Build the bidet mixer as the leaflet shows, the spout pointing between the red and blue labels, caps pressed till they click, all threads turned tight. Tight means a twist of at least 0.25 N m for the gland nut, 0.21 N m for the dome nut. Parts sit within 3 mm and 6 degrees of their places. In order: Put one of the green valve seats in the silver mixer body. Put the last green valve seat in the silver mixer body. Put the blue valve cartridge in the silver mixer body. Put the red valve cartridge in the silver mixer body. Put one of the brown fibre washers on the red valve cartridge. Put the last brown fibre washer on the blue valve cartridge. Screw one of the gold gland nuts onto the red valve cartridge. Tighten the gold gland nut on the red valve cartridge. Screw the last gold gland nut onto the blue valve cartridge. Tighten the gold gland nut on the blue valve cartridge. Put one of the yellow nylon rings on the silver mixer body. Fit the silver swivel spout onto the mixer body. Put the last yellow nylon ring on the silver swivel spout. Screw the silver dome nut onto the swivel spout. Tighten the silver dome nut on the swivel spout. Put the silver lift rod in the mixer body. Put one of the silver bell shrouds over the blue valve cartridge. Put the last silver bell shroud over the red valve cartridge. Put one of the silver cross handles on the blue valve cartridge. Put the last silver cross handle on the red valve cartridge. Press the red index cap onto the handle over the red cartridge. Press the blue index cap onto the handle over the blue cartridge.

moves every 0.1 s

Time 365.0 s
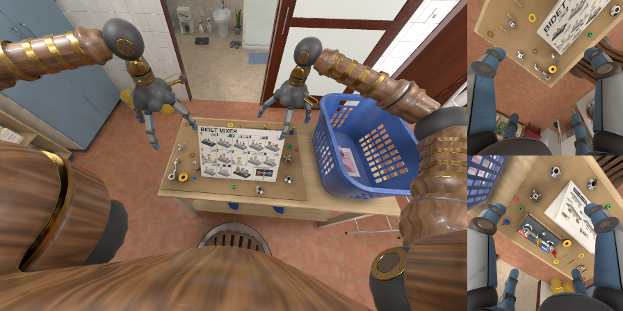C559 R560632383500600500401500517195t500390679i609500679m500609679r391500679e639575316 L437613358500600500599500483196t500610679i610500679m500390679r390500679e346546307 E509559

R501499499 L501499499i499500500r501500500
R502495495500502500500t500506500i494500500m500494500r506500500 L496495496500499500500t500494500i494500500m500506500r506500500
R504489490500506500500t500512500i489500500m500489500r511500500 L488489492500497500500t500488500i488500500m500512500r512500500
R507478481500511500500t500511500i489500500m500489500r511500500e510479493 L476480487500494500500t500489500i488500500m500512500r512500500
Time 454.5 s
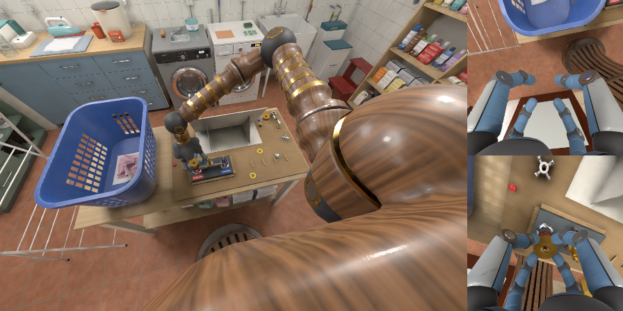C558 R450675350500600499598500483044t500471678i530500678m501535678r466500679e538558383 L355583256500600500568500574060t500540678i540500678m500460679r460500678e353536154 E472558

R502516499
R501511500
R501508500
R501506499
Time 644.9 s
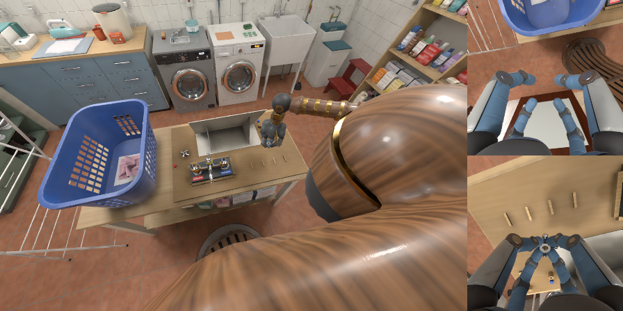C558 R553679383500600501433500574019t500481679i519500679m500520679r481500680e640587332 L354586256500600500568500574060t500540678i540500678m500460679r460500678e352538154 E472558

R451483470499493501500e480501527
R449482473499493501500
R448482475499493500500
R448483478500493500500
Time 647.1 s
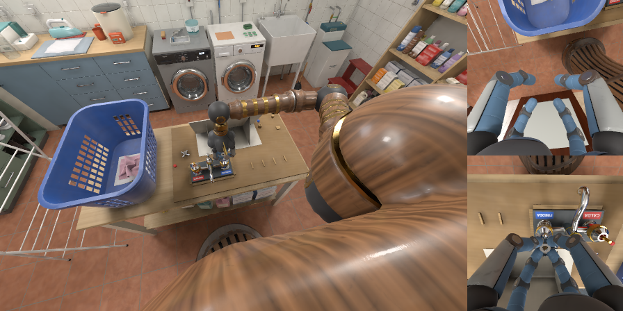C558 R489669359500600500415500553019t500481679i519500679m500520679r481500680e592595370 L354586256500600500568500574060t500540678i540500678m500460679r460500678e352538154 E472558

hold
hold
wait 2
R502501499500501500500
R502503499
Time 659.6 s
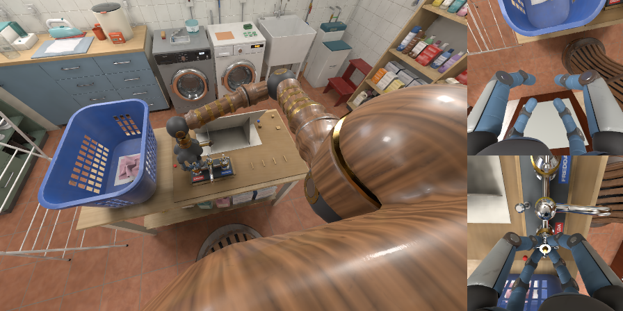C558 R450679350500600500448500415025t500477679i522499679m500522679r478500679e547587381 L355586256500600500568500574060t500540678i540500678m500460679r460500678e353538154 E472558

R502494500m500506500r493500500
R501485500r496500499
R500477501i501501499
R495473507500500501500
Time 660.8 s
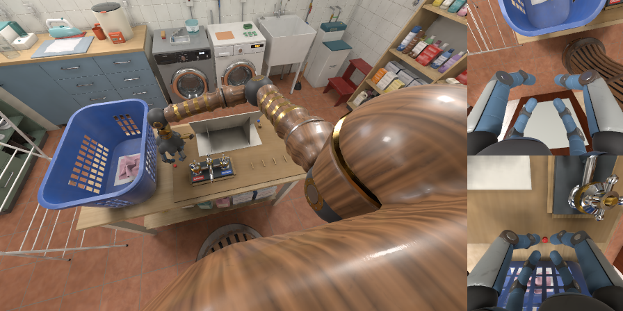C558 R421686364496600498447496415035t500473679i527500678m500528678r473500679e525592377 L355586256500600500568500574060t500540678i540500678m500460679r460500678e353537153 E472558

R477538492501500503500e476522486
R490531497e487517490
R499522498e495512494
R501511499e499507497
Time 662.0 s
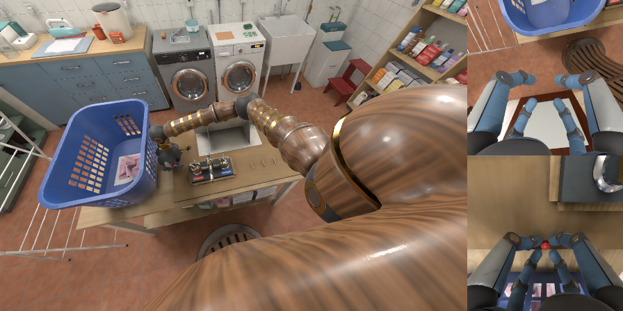C558 R414705362494600499447495415026t500478679i523500679m500524679r477500679e518603371 L355586256500600500568500574060t500540678i540500678m500460679r460500678e353537154 E472558

Rt500505500i496500500m500496500r505500500
Rt500505500i495500500m500495500r505500500
Rt500505500i495500500m500495500r506500500
Rt500505500i495500500m500495500r506500500
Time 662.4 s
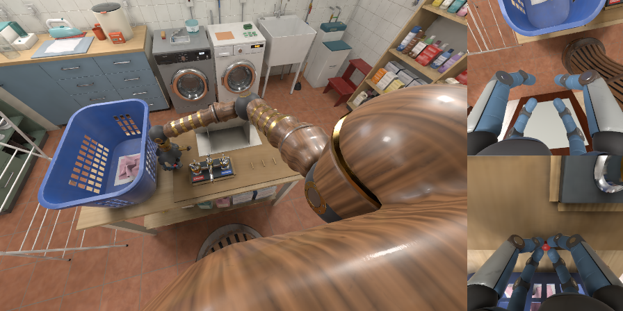C558 R414705362494600499447496415016t500484679i519500679m500520679r483500679e518603371 L355586256500600500568500574060t500540678i540500678m500460679r460500678e353537154 E472558

Rt500501499i498500499m500498499r502500499
Rt500508495i488500493m499488493r512500492
Rt500515490i478500486m500478486r523500485
R501498499t500520487i472500481m500472481r529500480
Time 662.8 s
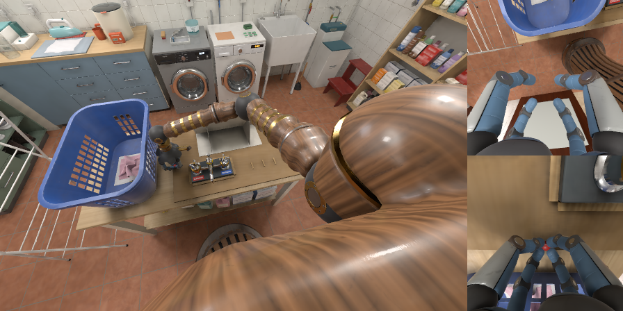C558 R414705362493600499447496415013t500485678i517500678m500518678r485500679e518603371 L355586256500600500568500574060t500540678i540500678m500460679r460500678e353537154 E472558

R502495499t500519488m500473482r528500481
R503488499t500518489e501492503
R505481499t500513492i478500485m500480487r522500485e502489505
R513468496i478500485m499481487r523500484e513484510
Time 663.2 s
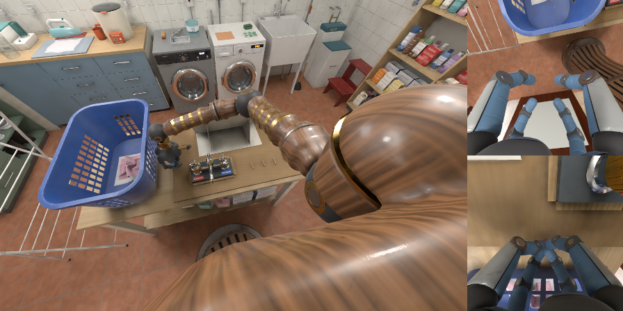C558 R415700362493600499447495415000t500491675i513499676m501508673r489501676e519600373 L355586256500600500568500574060t500540678i540500678m500460679r460500678e353537154 E472558

R524458492t500512492m499484489e524479514
R533455489e531479514
R531464490499500500500e527484510
R516483495e511493504
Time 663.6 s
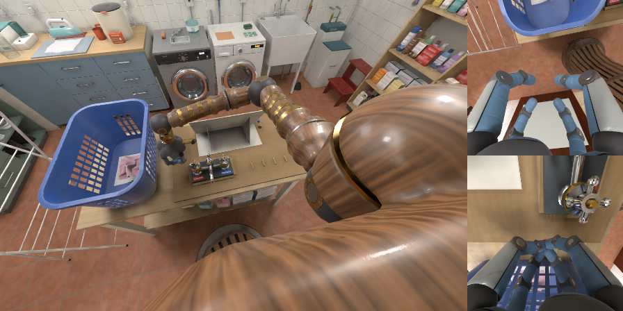C558 R426683358492600499447495415000t500491675i513499676m501508673r489501676e532591379 L355586256500600500568500574060t500540678i540500678m500460679r460500678e353538154 E472558

R504497498e499499500
hold
Rt500509494i482501489m499488493r518499488
Rt500503498i491500495m499497498r509500494
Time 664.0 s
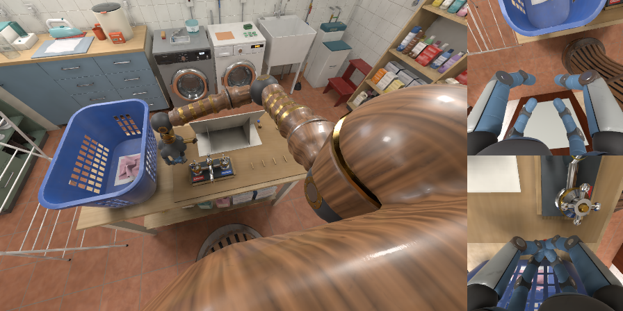C558 R427682358493600498447495415000t500491675i513499676m501509673r489501676e533591379 L355587256500600500568500574060t500540678i540500678m500460679r460500678e353538154 E472558

Rt500497501i500500499m500505503r500500499
Rt500495502i502500501m500507504r498500501
Rt500492502i506500502m500510504r494500502
Rt500486502i512501502m499514503r487499502
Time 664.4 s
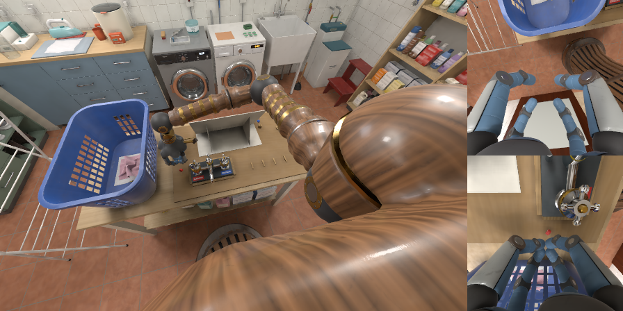C558 R427682358493600498447495415010t500486677i515499677m501515677r486501677e532591379 L355586256500600500568500574060t500540678i540500678m500460679r460500678e353538154 E472558

Rt500485502i514501502m499514502r484499502
Rt500489501i511500501m499511501
hold
hold
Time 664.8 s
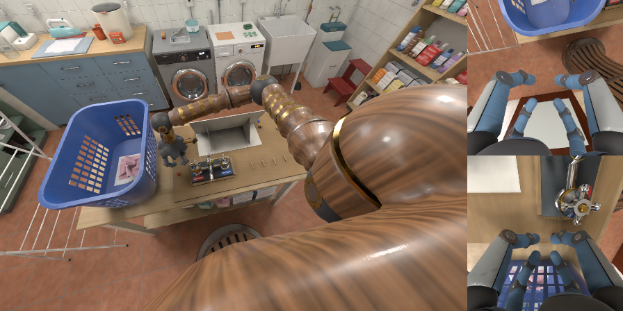C558 R427682358493600498447495415037t500471679i528500678m500528678r472500679e533591379 L355587256500600500568500574060t500540678i540500678m500460679r460500678e353538154 E472558

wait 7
Lt500501501i502500501m500498501r498500501
Lt500514504i521500506m500486504r479500506
Lt500537507i548500506m500462506r452500506
Lt500553503i577500494m500443502r423500494
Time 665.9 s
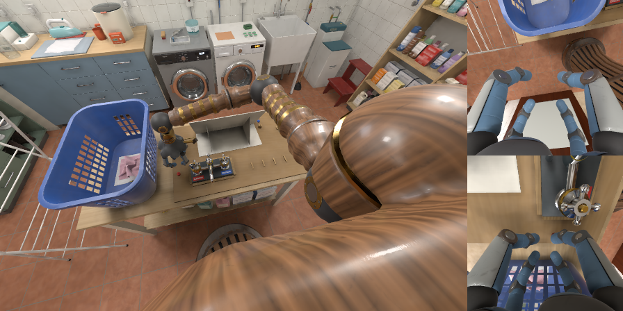C558 R427682358493600498447495415039t500471679i529500679m500530678r471500679e533591379 L355586256500600500568500574075t500548681i551500682m500453681r449500682e353538154 E472558

Lt500555496i584500475m500444496r416500475
Lt500535494i559500475r441500475
Lt500517495
Li512500490r488500490
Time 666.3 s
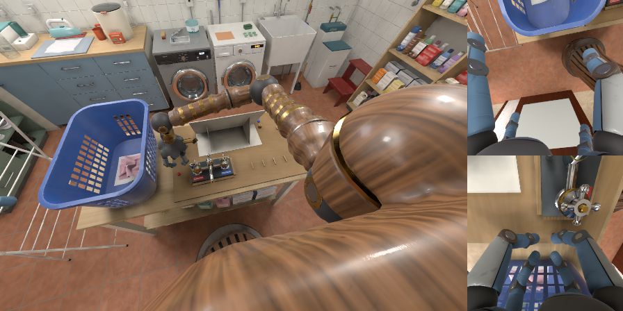C558 R427682358493600498447495415039t500471679i529500679m500530678r471500679e533591379 L355586256500600500568500574196t500609680i641500662m500392680r359500662e353538154 E472558

hold
Li503500497r497500497
R501496499m500499500 L503498501t500491500m500503500
R502488498t500501500i499500500r501500500 L508496505t500486500m500509500
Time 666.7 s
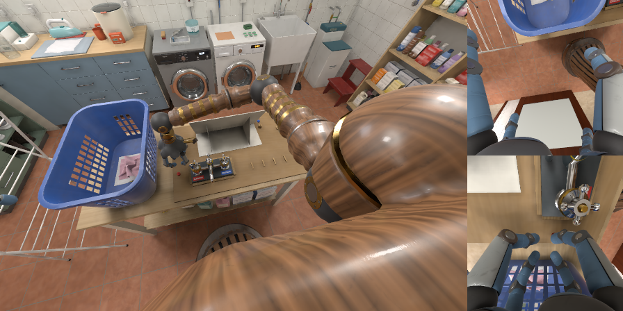C558 R427682358493600498447495415039t500470679i529500679m500530678r471500679e533591379 L355586256500600500568500574196t500608679i646500657m500391679r354500657e353537154 E472558

R503476496 L515493512m500511500
R506461494 L525493521t500492500m500511500
R513453493e509475507 L534495529500501500500t500495500m500510500
R527457492e522475508 L540498533500503500500t500496500m500511500
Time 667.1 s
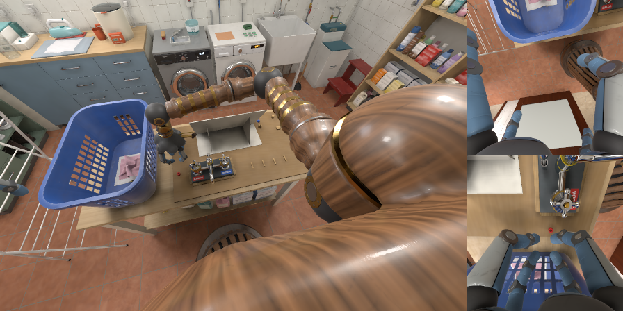C558 R430666355492600499447495415038t500471679i528500679m500529678r471500679e536583381 L365584265500600500568500573169t500594679i646500657m500405679r354500657e349531164 E472558

R540466491e532483506 L539502533500508500500t500495500m500511500
R551481492e544490504 L533506527501519499500t500494500m500511500
R557493493e551496501 L527509520501529499500t500493500m500511500
R559499494498501499500e555499498 L521510515501533499500t500492500m500511500
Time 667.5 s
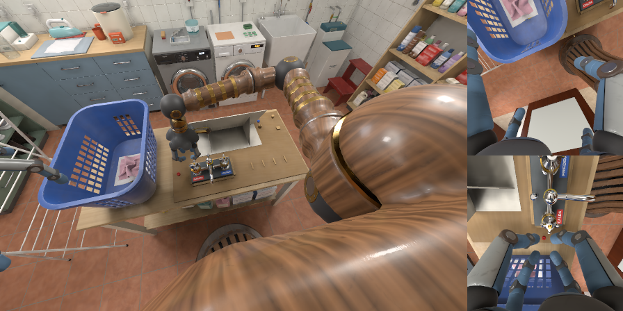C558 R450657351492600499447495415037t500471679i528500679m500529678r471500679e555578382 L379587277500600500585500552149t500587679i646500657m500419679r354500657e340531181 E472558

R558500494495503499500 L518510512500533500500t500492500m500511500
R556501495487508499500 L516510511500533500500t500492500m500511500
R553502497480513498500 L517511512500534500500t500493500m500512500
R551502498477515498500e560519477 L518513514500533500500t500492500m500512500e489519531
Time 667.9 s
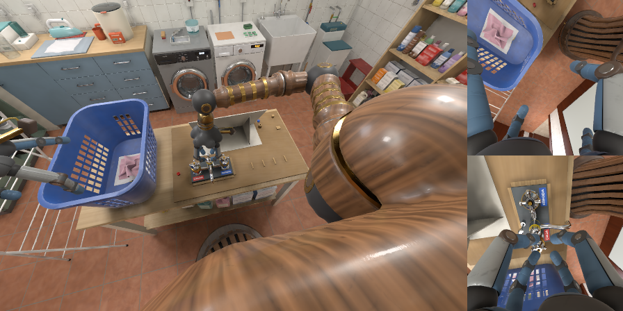C558 R474657349492598483437482424037t500471679i528500679m500529678r471500679e583582377 L386592283500600500600500501126t500577679i646500657m500432679r354500657e335540195 E472558

R550502498476515498500e557519473 L520516515500531500500t500492500m500512500e491517534
R549503497476515498500e554520470 L526522518500526500500t500491500m500512500e492516542
R548503497476516498500 L531528522501521500500t500489500m500513500
R548502497476516498500 L532532524501517500500t500488500m500513500
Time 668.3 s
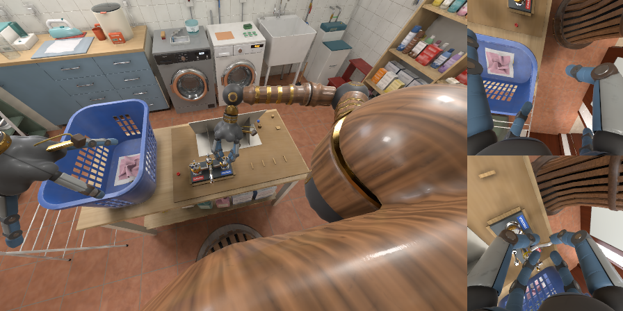C558 R495658347486587452422461452037t500471679i528500679m500529678r472500679e608591363 L397602291500600500592500460101t500566679i646500657m500446679r354500657e331547212 E472558

R549502497476516498500 L533534524500514500500t500488500m500513500
R549503497476516498500e539517461 L534534524500514500500t500487500m500513500
R549503497476515499500e534514462 L534534524501514500500t500487500m500514500
R549503496476515499500e530513462 L533535524501514499500t500487499m500514499
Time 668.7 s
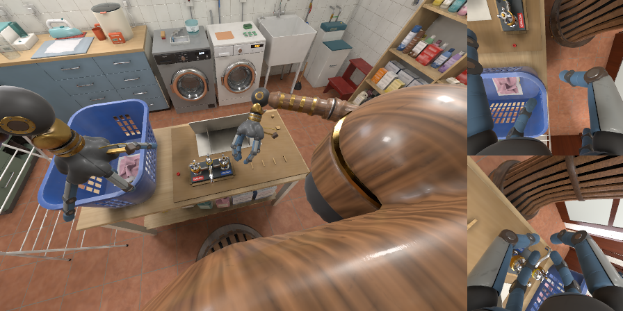C558 R516658345472565430414451489037t500471679i528500679m500529678r472500679e626598344 L411618303500600499580500441069t500550679i646500657m500462680r354500657e332555237 E472558

R549503495477516498500e527511462 L532535524501514499500t500487499m500508499
R548503495477515498500 L531535524502514500500t500488500m500507499
R548503496476515498500 L530536524501512500500t500489500m500504500
R547504499476515498500e515509469 L527537524501504499500t500489500
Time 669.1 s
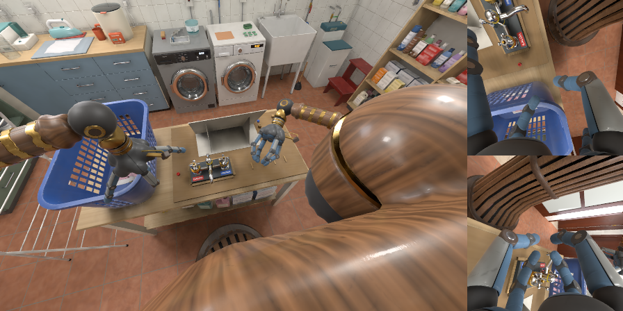C558 R537658343454538420415456528037t500471679i528500679m500529678r472500679e638603326 L426634314499600499566499425044t500535679i646500657m500472679r354500657e338565258 E472558

R544506505477515498500e510508476 L522537524501493499500t500495498i498500502m500510496r502500502
R533509516478514499500e500511491 L515533520501479500500t500500501i500500501m500501500r499500500
R516510526478514499500e490515505 L509530517502469500500t500499500m500501500
R494511531478514498500e481521514 L505531518502467500500t500488495i496500503m500514493r504500503
